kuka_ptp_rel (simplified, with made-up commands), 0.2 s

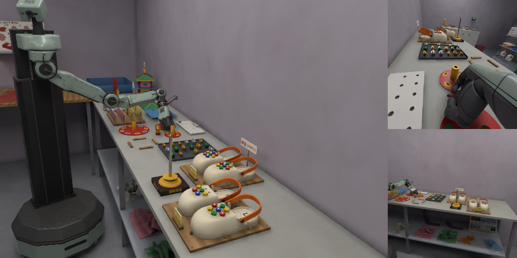R joints -76 54 44 -45 -100 127, 414 657 13, 34 28 -90, 65 -76 1, 5, tips 23 38 129, 24 71 131, 8 53 83, -13 49 74. Torso joints 494. Base. Camera 1923 -464 667, -71 62 -33, 64 76 4

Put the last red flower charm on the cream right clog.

PTP_REL {A1 -0.01, A2 0.12, A3 1.98, A4 -0.28, A5 -1.49, A6 -1.52}
GRIP(0.0)
SET_middle({middle_x 0.0, middle_y 0.0, middle_z -2.2})
SET_ring({ring_x 0.0, ring_y 0.0, ring_z -1.8})
